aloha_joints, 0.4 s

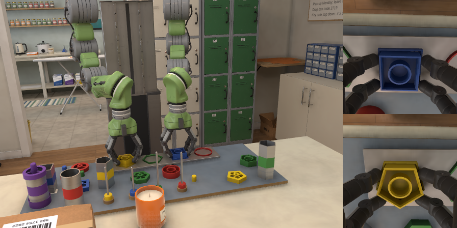R joints -15 -15 52 63 135 127 58, 459 -96 902, -2 0 -100, -4 100 0, 44, tips 19 -29 147, 18 30 146, -18 27 146, -18 -26 146. L joints -15 -18 59 57 138 124 62, 457 93 903, -2 -1 -100, 1 100 -1, 50, tips 18 33 147, 18 -33 146, -18 -33 146, -18 33 146. Torso joints 821. Base. Camera 1380 -141 1335, -93 21 -30, 23 97 -3
[-0.264, -0.307, 1.029, 0.999, 2.401, 2.162, 1.077, 0.40, 0.018, 0.033, 0.147, 0.018, -0.033, 0.146, -0.018, -0.033, 0.146, -0.018, 0.033, 0.146, -0.261, -0.255, 0.908, 1.105, 2.358, 2.216, 1.011, 0.34, 0.019, -0.029, 0.147, 0.018, 0.030, 0.146, -0.018, 0.027, 0.146, -0.018, -0.026, 0.146, 0.821, 0.000, 0.000, 0.000]

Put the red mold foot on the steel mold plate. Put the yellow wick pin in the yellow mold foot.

[-0.275, -0.259, 1.072, 0.962, 2.347, 2.240, 1.039, 0.48, 0.018, 0.038, 0.147, 0.018, -0.038, 0.146, -0.018, -0.038, 0.146, -0.018, 0.037, 0.146, -0.255, -0.213, 0.989, 1.058, 2.283, 2.335, 0.927, 0.46, 0.019, -0.037, 0.147, 0.018, 0.037, 0.146, -0.018, 0.036, 0.146, -0.018, -0.036, 0.146, 0.821, 0.000, 0.000, 0.000]
